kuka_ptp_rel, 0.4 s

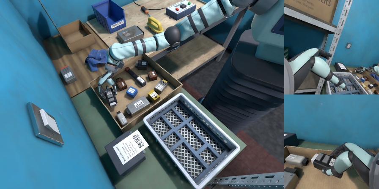R joints 25 44 27 52 80 -66 23, 537 -592 962, 39 51 -77, 80 -60 0, 25, tips 12 12 104, 13 63 105, 5 37 58. L joints 44 53 -29 108 109 -40 52, 489 72 1205, -17 -91 -37, -95 25 -18, 81, tips 13 10 103, 18 -89 104, 3 -89 105. Torso joints 344. Base. Camera 740 -234 1525, -42 -33 -84, -52 85 -7

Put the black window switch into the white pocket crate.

R: PTP_REL {A1 -5.37, A2 0.18, A3 -3.37, A4 21.87, A5 -1.66, A6 -7.69, A7 20.64}
R: GRIP(10.0)
R: SET_middle({middle_x 0.0, middle_y 0.1, middle_z -3.0})
L: PTP_REL {A1 0.04, A2 -0.08, A3 -0.01, A4 -0.14, A5 0.08, A6 -0.06, A7 -0.09}
